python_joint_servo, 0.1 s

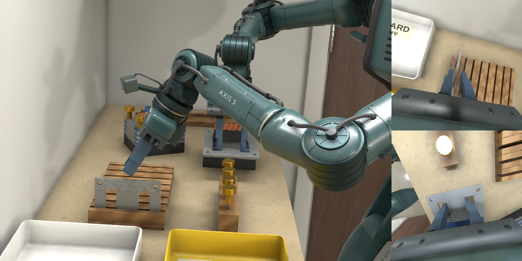R joints 68 50 -84 121 73 -87 -9, 366 -174 77, 0 1 -100, 98 -18 -1, 40. L joints 59 15 -62 84 36 -83 47, 590 33 116, 49 -9 -87, -16 -99 0, 17. Torso joints 427. Base. Camera 646 1118 553, -15 -94 -32, -99 14 5
right.servo_j([1.190, 0.867, -1.474, 2.111, 1.266, -1.526, -0.154])
right.gripper.move(0.040)
left.servo_j([1.035, 0.256, -1.077, 1.469, 0.621, -1.455, 0.820])
left.gripper.move(0.017)
torso.move(0.427)
base.move(0.000, 0.000, 0.000)

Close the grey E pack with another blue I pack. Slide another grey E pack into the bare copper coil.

right.servo_j([1.190, 0.869, -1.473, 2.111, 1.266, -1.526, -0.157])
right.gripper.move(0.027)
left.servo_j([1.035, 0.257, -1.077, 1.470, 0.621, -1.455, 0.821])
